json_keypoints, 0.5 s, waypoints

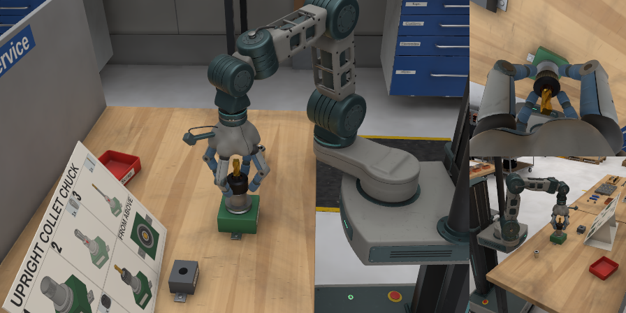R 436 108 122, 1 1 -100, -44 -90 -1, 61, tips 0 -40 157, 40 0 157, 0 40 157, -41 0 157. Base. Camera 381 1015 834, 5 -81 -58, -100 -2 -5
{"arm": {"points": [434.8, 107.1, 242.2, 453.4, 144.4, 122.6, 418.1, 71.3, 121.8], "thumb": [0.0, -39.7, 157.1], "index": [40.0, 0.0, 157.2], "middle": [0.0, 40.5, 157.1], "ring": [-40.6, 0.0, 157.0]}, "base": [0.0, 0.0, 0.000]}

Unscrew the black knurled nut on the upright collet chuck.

{"arm": {"points": [434.8, 107.1, 242.1, 451.0, 139.4, 122.5, 420.6, 76.3, 121.8], "thumb": [0.0, -33.0, 157.1], "index": [33.7, 0.0, 157.2], "middle": [0.0, 34.1, 157.1], "ring": [-34.2, 0.0, 157.0]}, "base": [-0.1, 0.0, 0.000]}
